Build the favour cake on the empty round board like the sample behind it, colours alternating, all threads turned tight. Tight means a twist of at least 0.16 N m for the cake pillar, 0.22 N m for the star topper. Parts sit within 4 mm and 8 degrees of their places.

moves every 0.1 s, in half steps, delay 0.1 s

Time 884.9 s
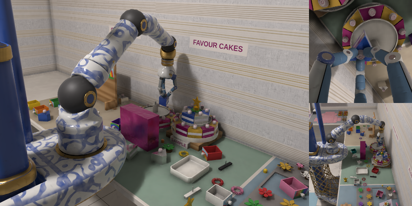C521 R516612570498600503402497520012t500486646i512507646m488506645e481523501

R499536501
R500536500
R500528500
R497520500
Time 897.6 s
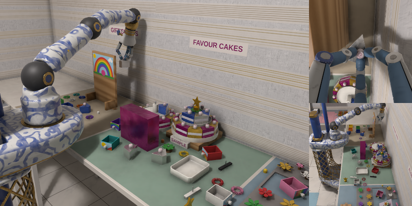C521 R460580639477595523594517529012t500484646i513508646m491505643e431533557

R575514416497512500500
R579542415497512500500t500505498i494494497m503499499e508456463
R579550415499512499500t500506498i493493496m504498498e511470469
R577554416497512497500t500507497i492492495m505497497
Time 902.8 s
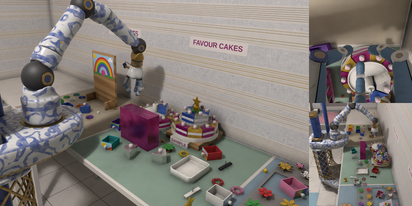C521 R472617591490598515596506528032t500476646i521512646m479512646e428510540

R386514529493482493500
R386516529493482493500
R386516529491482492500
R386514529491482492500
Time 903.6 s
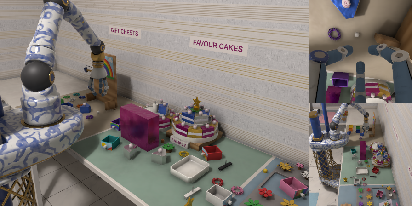C521 R421624604499600502586500552032t500476646i521512646m479512646e396507547

R406518523497492497500
R431514517
R456510511
R477504506
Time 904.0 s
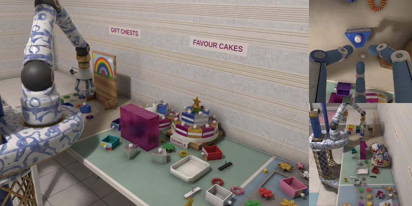C521 R407627607500600500584500555032t500476646i521512646m479512646e389509549

R492502503500500500500
R500500500
hold
hold
hold
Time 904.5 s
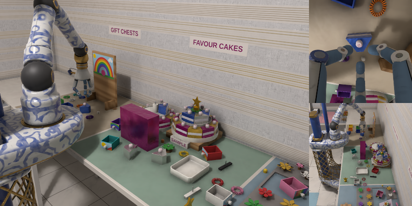C521 R405627608500600500584500555032t500476646i521512646m479512646e388510550

R500514497
R500530494t500502500i498499500m501499500
R498540493i497498499m503498499
R498542496t500505498i493496497m507496497
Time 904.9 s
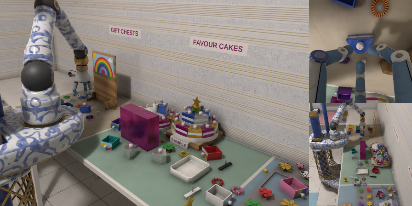C521 R405631607500600500584500555031t500477646i520512646m480511646e388511551

R500538497t500500501i499500500m501500500
R501530499t500503499i497498499m503498499
R500518500t500499501i502501502m498501502
R500510500t500504501i499499502m502499502
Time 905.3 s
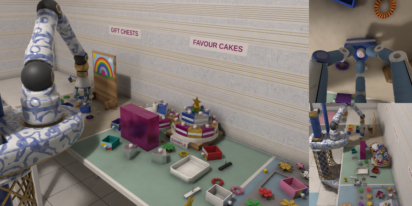C521 R405639607500600500584500555023t500480646i517510645m484509645e388515554

R500506500t500503501i498499501m502499501
Rt500504500i496498500m504498500
Rt500502499i497498499m503498499
Rt500506498i493496497m507496497
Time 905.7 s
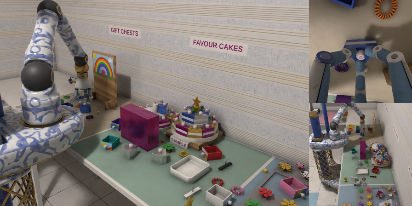C521 R405640607500600500584500555017t500483646i514508646m486508646e389516555

Rt500504500i497498500m503498500
Rt500501500i498499499m502499499
Rt500504498i493496497m507496497
Rt500508495i489493493m512494493
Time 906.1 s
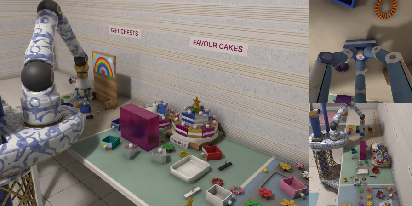C521 R405640607500600500584500555014t500485647i513508646m487507646e389516555

hold
hold
Ri490495495m510495495
hold
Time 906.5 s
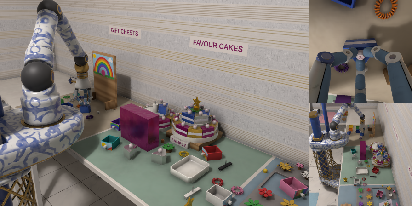C521 R405640607500600500584500555012t500486645i513507645m488506646e389516555

hold
R500474500
R503450497
R522428488500508500500
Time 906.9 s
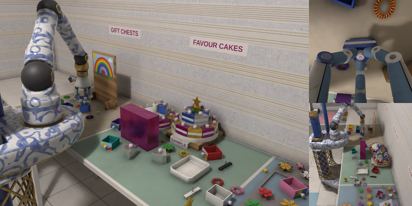C521 R405636607500600500584500555012t500486645i513507646m488506646e388515554

R548424479499520501500
R579440467500532500500
R602464457499540499500
R612476452499544499500
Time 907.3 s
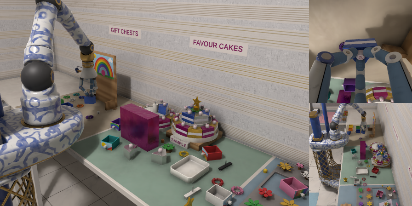C521 R417623602500600500592500540012t500486645i513507646m488506646e392506546

R612478452499546499500
R612478452500546500500
R612478455500546500500
R618478464499546499500e537508505
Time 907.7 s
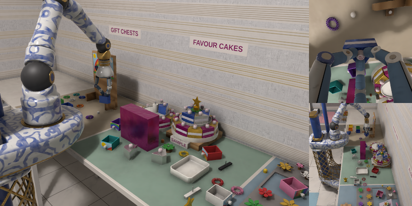C521 R440618592500600500600500508012t500486645i513507646m488506646e400504543

R620478473499546499500
R621480486499540499500
R624482492500534500500
R623484493501522499500
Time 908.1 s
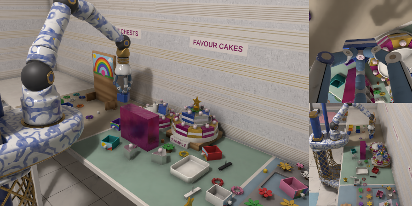C521 R466614587500600499597500477012t500486645i513507646m488506646e410507545

R623484493500512497500
R614486493
R605490495
R575498497
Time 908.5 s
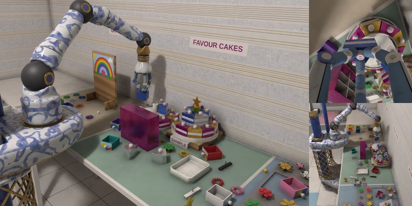C521 R493611586500600499595500469012t500486645i513507646m488506646e428517548

R545504499
R520504500501500499500
R507502498
hold
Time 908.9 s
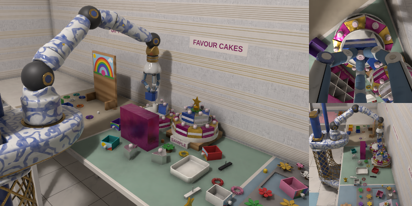C521 R499611585500600499595500470012t500486645i513507646m488506646e432521548

hold
R500508500
R499518499500498500500
R499530499
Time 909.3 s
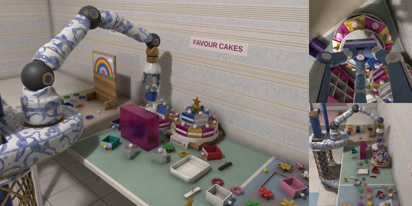C521 R499612585501600500595499470012t500486645i513507646m488506646e432521548

R499536499
R500534500
R501528499
R503518497
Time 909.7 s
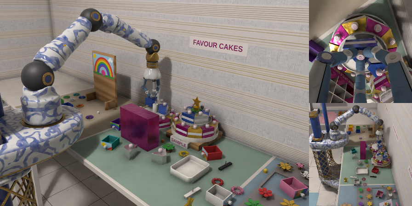C521 R499619585500600500595499470012t500486645i513507646m488506646e434523549

R504510496
R503508497
R501508499
R500508500
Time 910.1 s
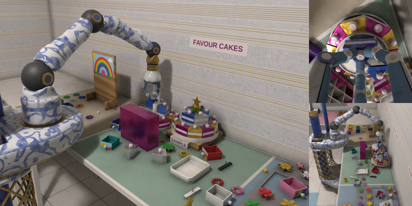C521 R500622585501600500595499470012t500486645i513507646m488506646e435525550

R500508503t500505498i492495496m508496496
R500506503t500502500i497498499m503499499
Rt500499500i501500500m499500500
Ri501501500m499501500
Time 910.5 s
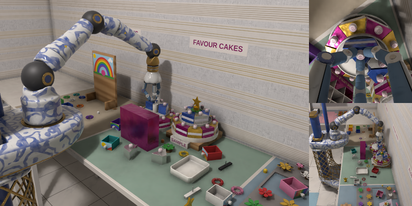C521 R500624585501600500596499470013t500485646i513507646m488507646e435526550

R500498500t500498499i501501499m498501499
Rt500498500i502501500m498501500
R500498500t500497500i503502500m497501500
Rm497502500
Rt500498500m497502500
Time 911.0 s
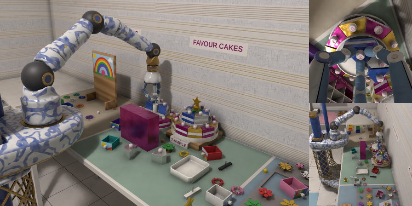C521 R500623585501600500595499470020t500482646i516509646m485508646e435526550

R500496500499500501500t500498501i502501501m497502501
R500476494t500498501
R501456484500502500500t500496501i503502501m497502501
R505450452500508500500i503502500
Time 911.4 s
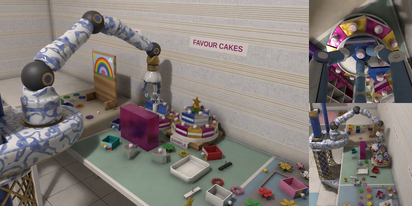C521 R500620584500600499595500470026t500479646i518510647m482510647e434523549

R507456418500512500500
R509466392500514500500m499501500e488450461
R510472382500516500500
R509476381499516501500
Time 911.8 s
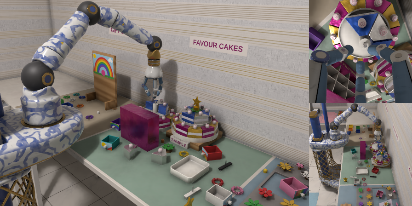C521 R501612570501600500593499463031t500476647i521512647m480511647e432515543

R512476378499516501500
R510476380499516501500
R510476380500518500500
R509482381500518500500
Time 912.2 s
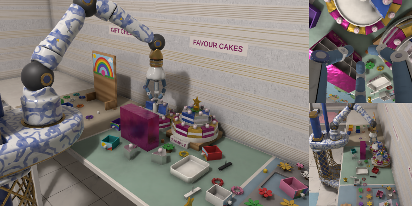C521 R504607544500600500588500452032t500476647i521512647m479512647e432507532

R510488377499518501500
R512494378499516501500
R512498378499516501500
R512500378499516501500
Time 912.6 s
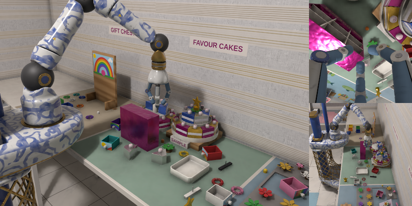C521 R506605516500600501581500441032t500476647i521512647m479512647e436502520

R510506380500516500500
R509532395499512499500
R507562409499508499500
R506584433
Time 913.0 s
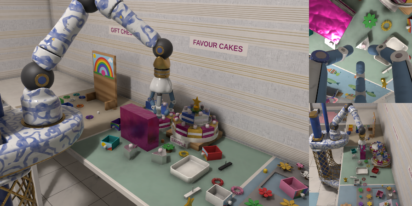C521 R508609492500600500574500433032t500476647i521512647m479512647e444505513

R505588452
R501572470e542536496
R500548483e528526499
R500522494
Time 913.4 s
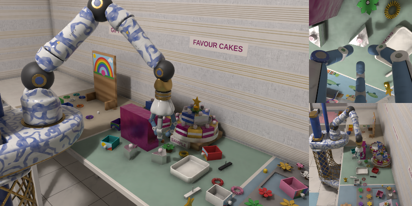C521 R509625483500600500574500432032t500476647i521512647m479512647e453512511

R501508499
hold
hold
R497514506
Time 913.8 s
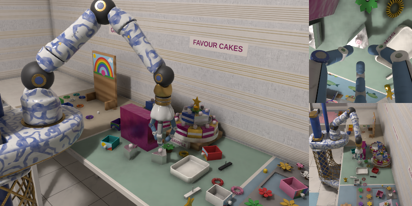C521 R509627482500600500574500432032t500476647i521512647m479512647e453512511

R495530509t500502500i498499500m501499500
R495540509t500504498i496498498m505497498
R496542507t500501500i498499500m501499500
R497538506500502500500
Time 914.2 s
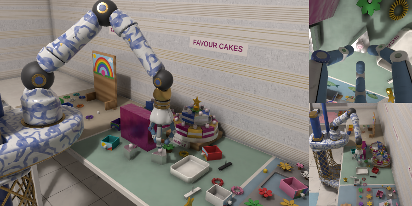C521 R508632484500600500574500432028t500478646i519511646m481511646e455514511

R500530503t500501501i500500501m501500501
R500518500500500500500t500505500i496498500m504498500
R499510499t500505500
Rt500505500i496497500m504497500
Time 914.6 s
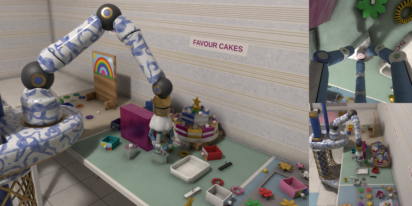C521 R508639484500600500573500432025t500480647i518510647m483510647e458518512

R500502500t500502499i498499499m502499499
Rt500505498i494496497m507496497
Rt500503500i496498500m503498500
Rt500502499i498499499m502499499
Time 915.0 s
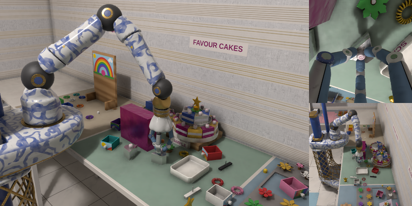C521 R508640484500600500573500432015t500485646i514508646m487507646e459518511

Rt500505498i494496497m507496497
Rt500509495i489494493m511494493
Rt500508496
hold
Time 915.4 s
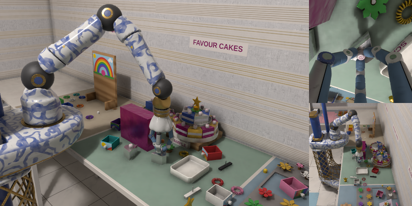C521 R508640484500600500573500432012t500486646i513507645m488507646e459518511

Ri490494495
hold
hold
R500478500
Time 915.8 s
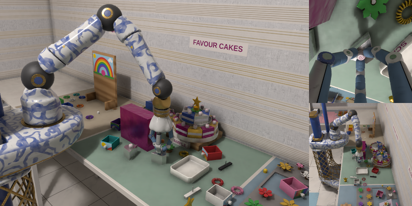C521 R508640484500600500573500432012t500486646i513507645m488507645e459518511

R500452500
R499422504
R497404509500498500500
R496392521500494500500
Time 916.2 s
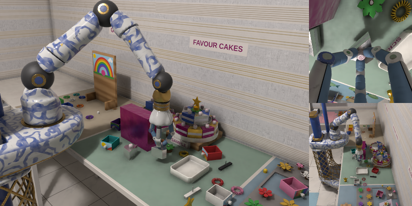C521 R508631485500600500573500432012t500486646i513507645m488507645e454513512

R494392535499490501500
R493394548499486501500
R488398558500484500500
R487414571501480501500
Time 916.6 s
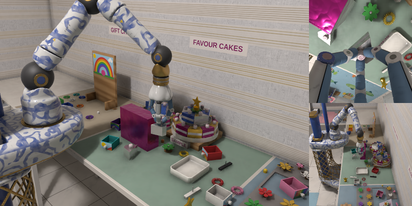C521 R507608491501600500578499437012t500486646i513507645m488507645e441502513

R485436582501476501500
R482466599500472500500
R480488611500470500500
R478498618500468500500e478502534
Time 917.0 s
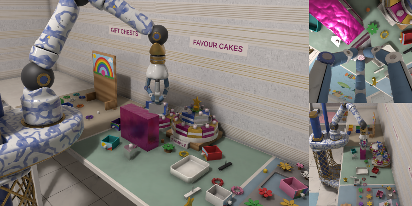C521 R503594511501600500588499453012t500486646i513507645m488507645e428496516

R480500619501466501500
R478502618501466501500
R478504615501468499500
R478516612501468499500
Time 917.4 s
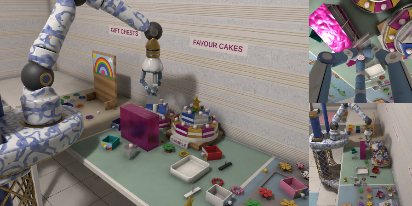C521 R499594533500600500596500473012t500486646i513507645m488507645e426497522

R477532611503468500500
R480544608503470500500
R481546606501472499500
R482544597501480499500
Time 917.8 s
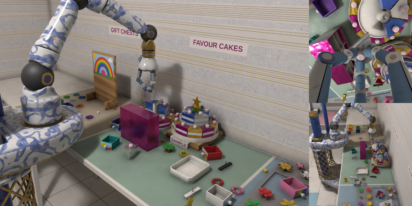C521 R494600557501600501600499496012t500486646i513507645m488507645e425502530

R483542584501490499500
R488536558
R492530534501498501500
R499516513
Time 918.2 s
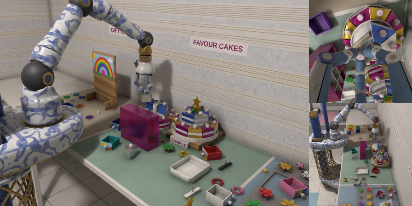C521 R491609574501600501600499505012t500486646i513507645m488507645e427508539

hold
hold
hold
R500500500
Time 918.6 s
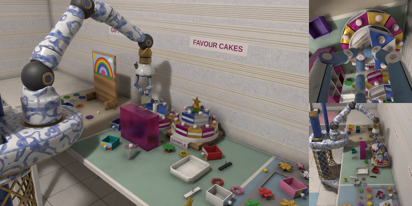C521 R491611576501600501600499506012t500486646i513507645m488507645e428510540

hold
R501508499
R506518497
R504530498
R501536499
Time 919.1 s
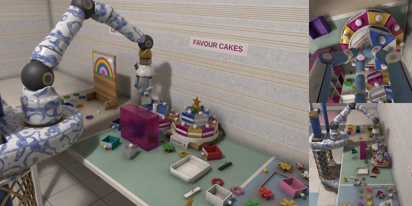C521 R491613576501600501600499506012t500486646i513507645m488507645e428511541

R500534500
R501528499
R503518500
R504510501m509495495
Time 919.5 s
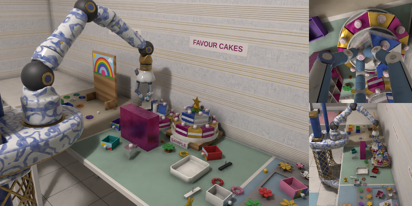C521 R492620576501600501600499506012t500486646i513507645m488507645e430514543

R503508503
R501508501
R499508501
R499506501t500506497i492495496m507496497
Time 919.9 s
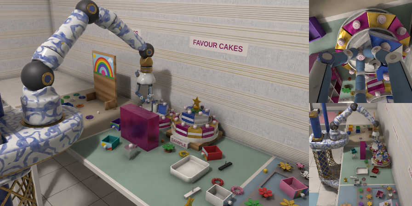C521 R492622576501600501600499506012t500486646i513507645m488507645e431515543

R499506501t500502499i497498499m503499499
Rt500499500i501500500m499500500
Rt500499500i501501500m499501500
R499498499t500498500i502501500m499501500
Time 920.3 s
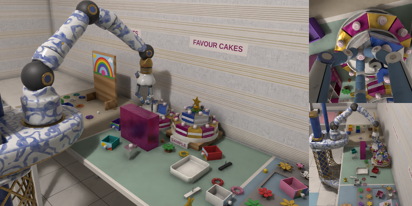C521 R492624576501600501600499506015t500485646i514508646m487507646e432516544

Rt500498500m498501500
R500498500t500497500i503501500m497501500
Rt500497500i502501500m497502500
Rt500497500i502502500m497502500
